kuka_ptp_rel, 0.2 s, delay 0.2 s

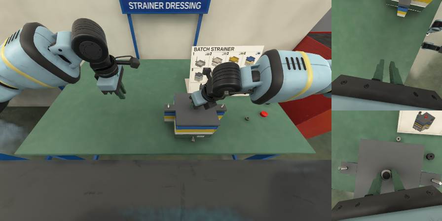R joints 117 42 -105 122 -109 69 64, 464 -140 173, 32 12 -94, 34 -94 0, 27. L joints 104 42 -74 114 83 -100 -19, 466 174 245, 15 -1 -99, -99 -1 -15, 16. Torso joints 461. Base. Head 0 54. Camera 152 0 568, 58 0 -81, 0 -100 0

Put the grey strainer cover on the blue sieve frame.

R: PTP_REL {A1 -0.42, A2 -0.07, A3 -0.16, A4 -0.13, A5 -0.50, A6 -0.21, A7 0.09}
R: GRIP(0.0)
